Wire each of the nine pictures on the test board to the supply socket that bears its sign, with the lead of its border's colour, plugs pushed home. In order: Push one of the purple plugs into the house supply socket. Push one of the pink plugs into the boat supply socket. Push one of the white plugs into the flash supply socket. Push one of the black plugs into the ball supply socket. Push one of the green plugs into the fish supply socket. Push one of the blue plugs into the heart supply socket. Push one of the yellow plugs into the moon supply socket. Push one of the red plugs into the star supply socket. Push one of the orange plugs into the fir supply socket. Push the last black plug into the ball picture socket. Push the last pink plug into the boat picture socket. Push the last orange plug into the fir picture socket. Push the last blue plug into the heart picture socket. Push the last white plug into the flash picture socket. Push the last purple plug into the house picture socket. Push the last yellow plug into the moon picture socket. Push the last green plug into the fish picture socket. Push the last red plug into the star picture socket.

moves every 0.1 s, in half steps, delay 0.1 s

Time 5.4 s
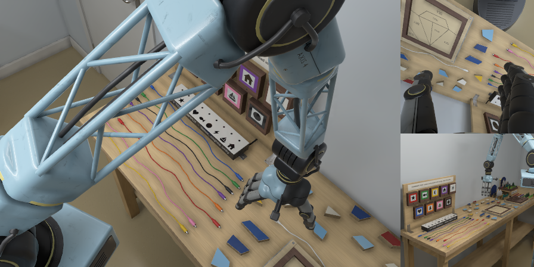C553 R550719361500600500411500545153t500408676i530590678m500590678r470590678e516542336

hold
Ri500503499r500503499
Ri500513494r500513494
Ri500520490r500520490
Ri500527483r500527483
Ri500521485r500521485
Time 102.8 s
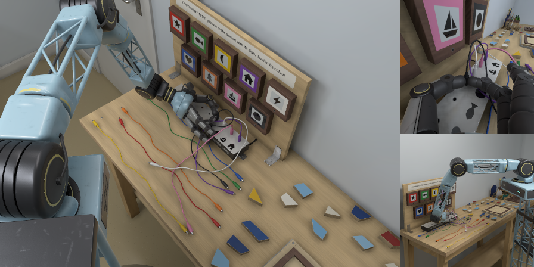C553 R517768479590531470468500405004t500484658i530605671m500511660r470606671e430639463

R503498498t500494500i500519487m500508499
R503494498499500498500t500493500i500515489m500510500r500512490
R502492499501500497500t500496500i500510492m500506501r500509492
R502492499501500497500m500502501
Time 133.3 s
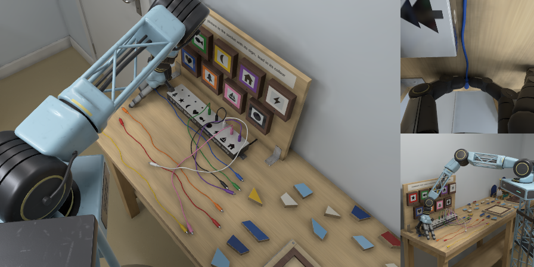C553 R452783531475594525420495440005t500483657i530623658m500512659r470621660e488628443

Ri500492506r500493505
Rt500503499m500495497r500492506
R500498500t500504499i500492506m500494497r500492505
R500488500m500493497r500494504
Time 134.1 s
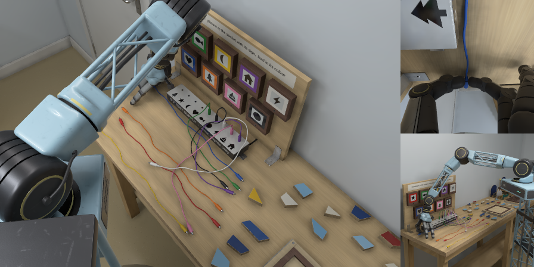C553 R452776531476594525420495441005t500484658i530610668m500511660r470605671e489622442

Ri500492505r500492504
Ri500492505m500494497r500492504
R499498498t500505497i500492504r500495502
R502492496498498494500t500508496i500495502m500489494r500500501
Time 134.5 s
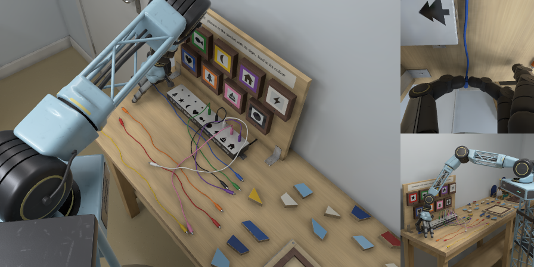C553 R452776531475594525420495441005t500484658i530602673m500511660r470597675e489622442

R507482493496496486500t500509495i500497501m500486492r500501500
R516462485491490475500t500510494i500498501m500485491r500499500
R525446476487486463500t500511494m500484490r500499500
R536432467481482450500m500483490r500499500e372394535
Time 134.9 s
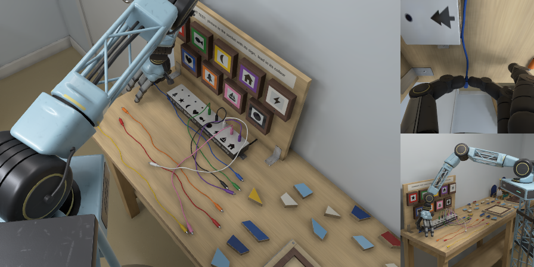C553 R455771528486597520423502437004t500484658i530597675m500511660r470597675e477609446

R541430461476480442500t500512493i500501500m500482489r500501499e370412531
R546436457471480438500i500503499r500503499e373436526
R549448455469480439500t500513492i500504498m500481488r500505498e370462528
R549458455466480438500i500504498m500480488r500505498e373486529
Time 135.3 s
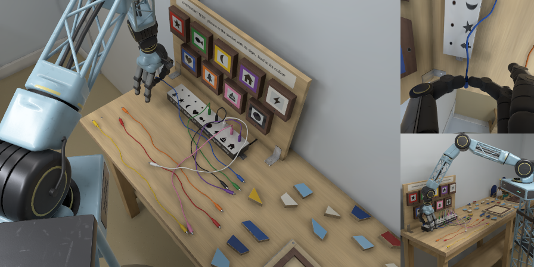C553 R465758519522597505436518425004t500484658i530599675m500511661r470599674e452595451

R547462452465480439500t500514491i500504498m500480487r500504498e380506529
R549466451462482439500i500503498m500479486e392528529
R553470450460484440500m500478486
R562482452459486441500
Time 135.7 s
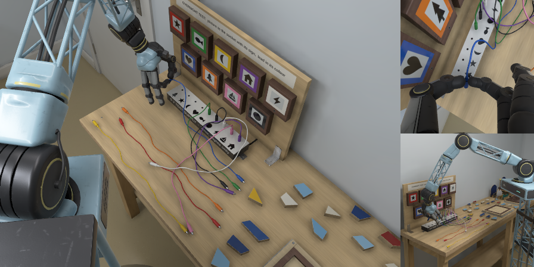C553 R477750508563577487458519411004t500484658i530603672m500511661r470603672e432598456

R573494451458488444500t500515490m500477485e427590531
R586514453459490448500t500516490i500499501m500476484r500499500e442614531
R592530458462492453500
R582544465471494464500t500516489i500498501m500475483r500498501
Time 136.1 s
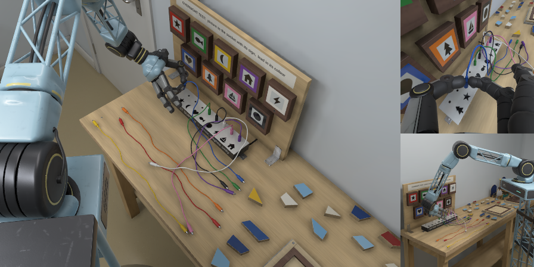C553 R494751498586546475470505405004t500484658i530603672m500511661r470602672e421617462

R564548474479496476500
R541542485488498486500t500517488i500498501m500474481r500498501
R520532494i500498501m500473481r500498501
R506520498i500496502r500496502
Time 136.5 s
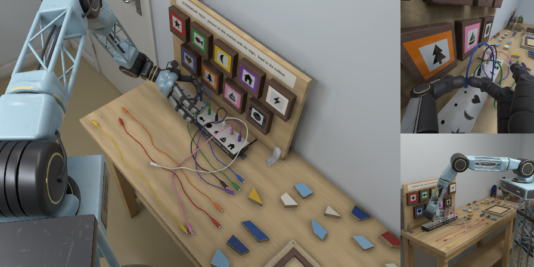C553 R504759495590533473471499404004t500484658i530600673m500511661r470600673e421633463

Rt500514491i500493503m500478486r500493503
Rt500511493i500492504m500483490r500492504
Rt500510493i500495502m500484490r500495502
Ri500499501r500499501
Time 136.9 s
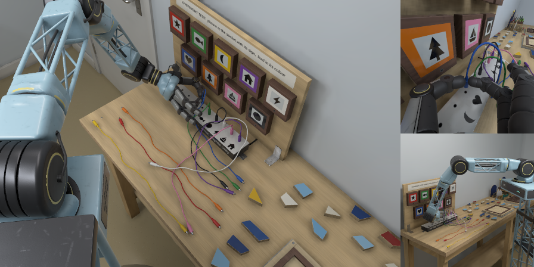C553 R504760495591533473472500404004t500484658i530593677m500511661r470593677e421634463

hold
hold
hold
R500502500
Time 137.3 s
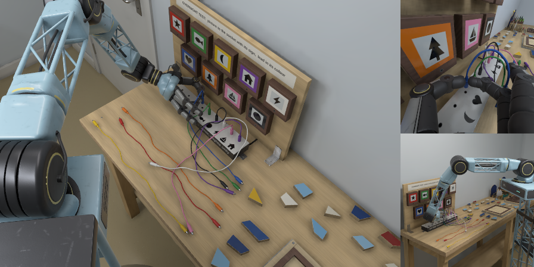C553 R504760495591533473472500404004t500484658i530594677m500511661r470594677e421634463

R500510500
R500520500498498501500
R500522500t500511494i500501499m500483490r500501499
R500518500498500501500
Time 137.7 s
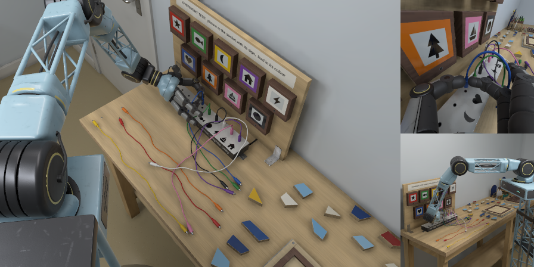C553 R504763495591533474472499404004t500484658i530594677m500511661r470594677e421637463

R500514500
R500512500
R500512500
R499510498
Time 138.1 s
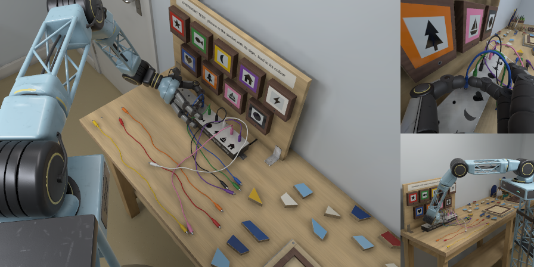C553 R504765495590533473472498404004t500484659i530594676m500511661r470594676e422640463

Rt500513492m500480487
R500506500t500515491m500477485
Rt500517489m500474482
Rt500518487m500471479
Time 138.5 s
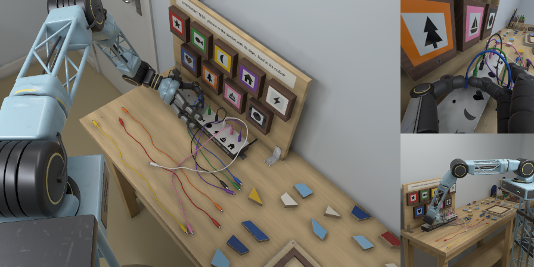C553 R504766495590533473472498404004t500485659i530595676m500511661r470595676e422641463

Rt500519487m500470478
R500502500t500514491i500508496m500478485r500508496
Rt500503496i500520489m500494494r500520489
Rt500495499i500519489m500506498r500522487
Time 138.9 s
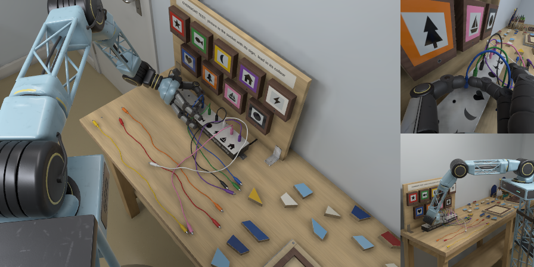C553 R504766495590533473472498404004t500484658i530608670m500512660r470608669e422640463

Rt500494500i500519487m500508499r500519487
R500498500501502497500t500494500i500514489m500509501r500513490
R502496499502504496500t500497500m500505501
R502498499501506494500m500501501
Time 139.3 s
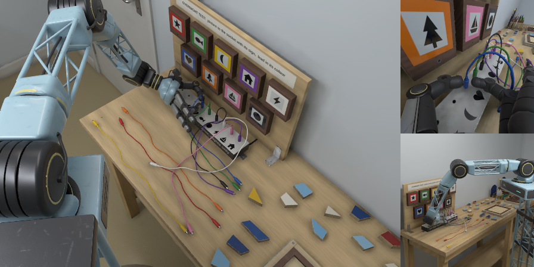C553 R504766495591532472471499404018t500479658i530623658m500520660r470624658e422641463

R501498497501506494500
Rm500499500
hold
hold
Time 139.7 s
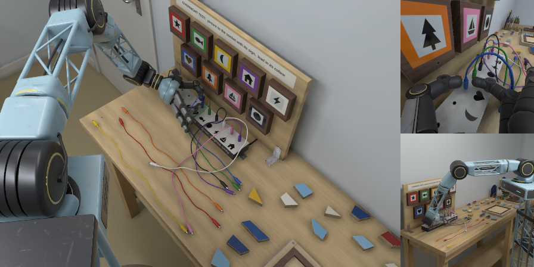C553 R504766495590530470468501405018t500478658i530625657m500519660r470625657e422643463

hold
R501500502502502499500t500504500m500496500
Rt500505500m500495500
R503500501m500495500
Rt500504500m500495500
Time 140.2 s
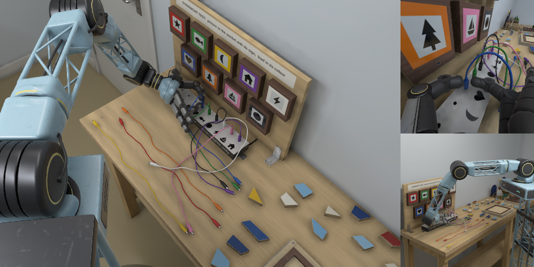C553 R504766495590530469467501405011t500482658i530625657m500515660r470625657e422644463

Rt500503500m500495500
Rt500504500m500495500
Rt500499500m500498500
Rt500506497i500497503m500489494r500498502
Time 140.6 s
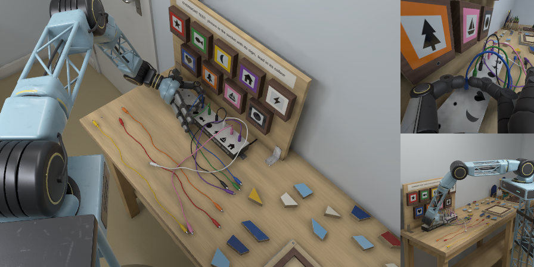C553 R504766495590530469467501405004t500484659i530625657m500511661r470625657e422644463

Rt500513492i500493506m500479486r500495505
Rt500513492m500480487r500492506
Ri500492506m500479486r500492506
Rt500512493i500492506m500481488r500492506
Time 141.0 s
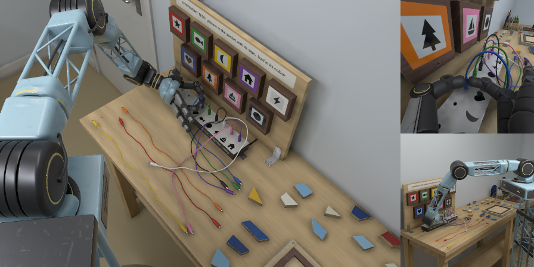C553 R504766495590530469467501405004t500484658i530617663m500511661r470617663e422644463

Rt500510494i500492506m500483490r500492505
Ri500492505r500492505
Ri500492505r500492505
Ri500492505r500492505
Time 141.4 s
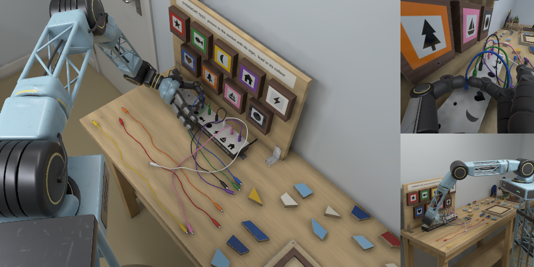C553 R504766495590530469467501405004t500484659i530608669m500511661r470608669e422644463

Ri500492505r500492505
Rr500492504
hold
hold
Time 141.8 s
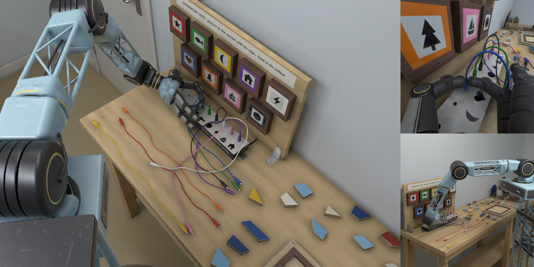C553 R504766495590530469467501405004t500484659i530599675m500511661r470597675e422644463

Rr500497501
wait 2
R497506499
R496510501
R497516499t500512493m500482488
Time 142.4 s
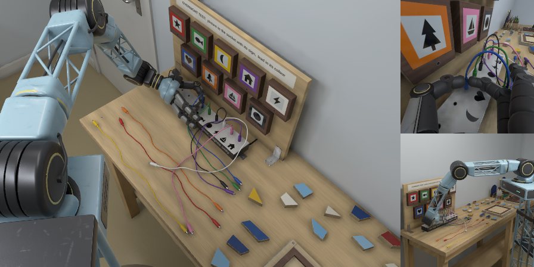C553 R504766495590530469467502405003t500484659i530599675m500511661r470595676e422644463

R500516500t500514492m500479486
R502512499500500500500t500515490m500476483
R502510499t500517489m500473481
R500506500t500519487m500471478
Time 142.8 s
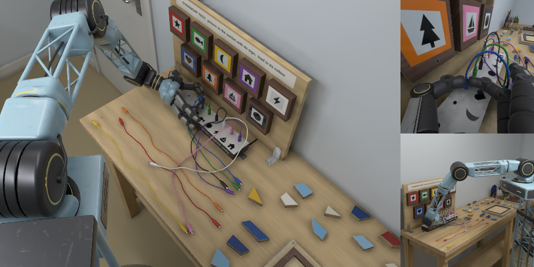C553 R504767495591529469467502405003t500485658i530599675m500511661r470595676e422646463

R500502500t500521486m500468475
hold
hold
R500500500t500518487i500502498m500471478r500503499
Rt500509493i500512493m500484488r500513493
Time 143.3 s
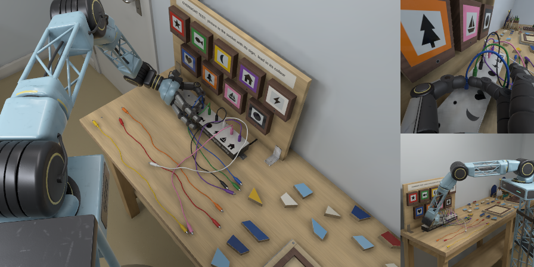C553 R504767495590530469467502405003t500485659i530599675m500511661r470595676e422645463

Rt500498498i500520487m500501496r500521488
Rt500494499i500520486m500508499r500525483
Rt500493500i500514488m500509499r500518487
Ri500508493m500508501
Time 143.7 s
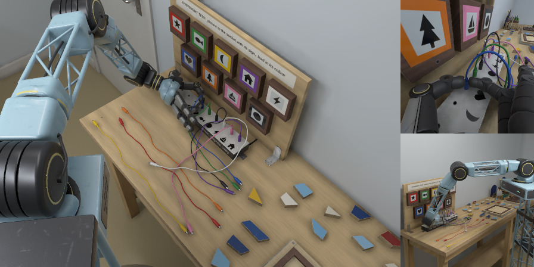C553 R504767495590530469467502405010t500482657i530619662m500515659r470619662e422645463

Rt500498500m500503500
hold
Rm500499500
R497500499
R497498499
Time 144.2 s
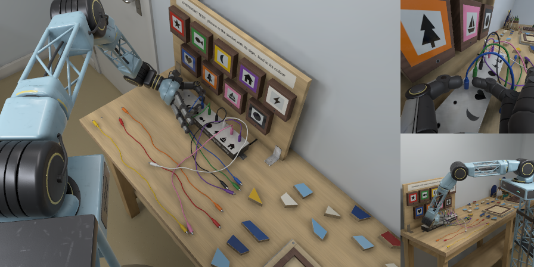C553 R504767495590530469467502405018t500478657i530625657m500519660r470625657e422645463

hold
R494494502
R486492504
R471486510501500502500
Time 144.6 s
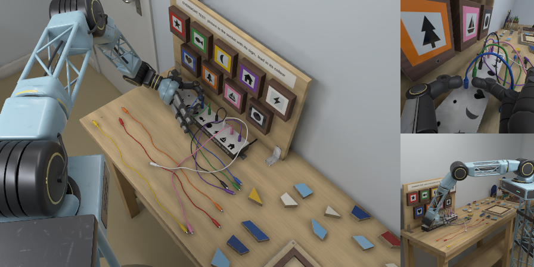C553 R502766496590530469468502405017t500478657i530625657m500519660r470625657e421644463

R454482511502500503500
R435476510508500509500
R414470504515502516500
R399462500522504526500e457388493
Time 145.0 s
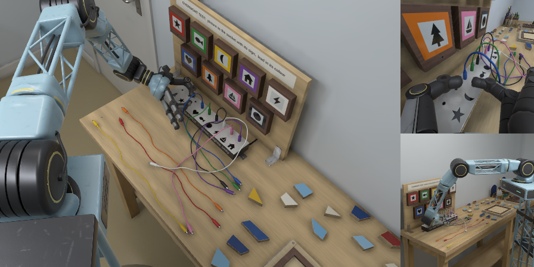C553 R490762497588537471467505406017t500478657i530625657m500519660r470625657e415634463

R389460492527504533500e433370482
R387460486530506538500e429370475
R389464485529508541500e457368468
R394466484531510544500e494370466
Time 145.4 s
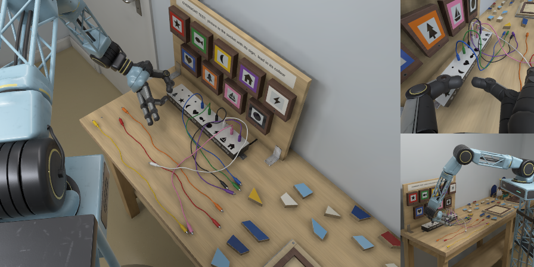C553 R467755495576562479462515409017t500478657i530625657m500519660r470625657e403608459

R397472482532512548500
R396474480533514550500
R396478480533514553500
R396482480532514556500
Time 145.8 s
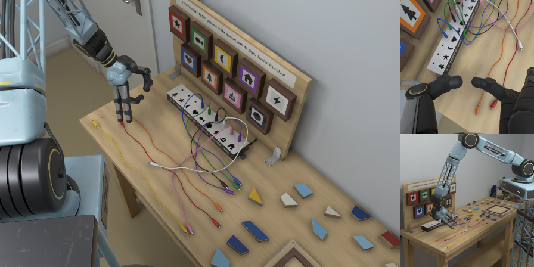C553 R442750491545589493447521418017t500479657i530625657m500519660r470625657e407584450

R401484477530516557500
R401488477529516558500
R402496479528516556500
R406512481524516554500
